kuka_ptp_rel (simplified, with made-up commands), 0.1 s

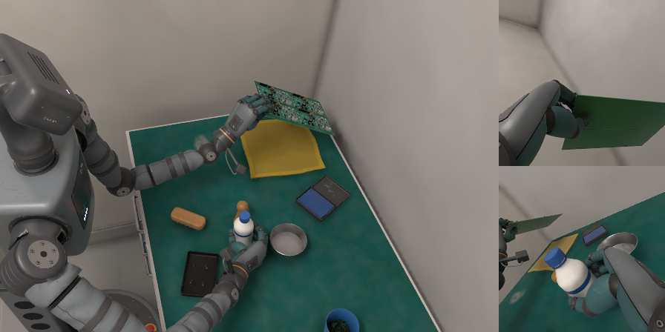R joints 54 31 -93 75 20 16 116, 474 61 60, -19 92 -34, 98 21 1, 42, tips 15 17 124, 21 73 125, 4 75 125, -12 76 122, -28 71 109. L joints 14 1 18 85 30 25 -48, 568 383 211, 76 63 -14, -20 2 -98, 0, tips 15 -42 123, 21 -54 125, 7 -53 125, -12 -54 121, -28 -50 110. Torso joints 741. Camera 355 -599 1143, 11 63 -77, 99 -10 7

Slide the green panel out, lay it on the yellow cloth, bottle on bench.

R: PTP_REL {A1 0.15, A2 0.13, A3 -0.03, A4 0.28, A5 0.03, A6 -0.17, A7 0.08}
R: GRIP(27.6)
L: PTP_REL {A1 -0.42, A2 1.75, A3 -2.05, A4 0.24, A5 5.11, A6 1.00, A7 -3.52}
SET_torso({t1 -1.2})
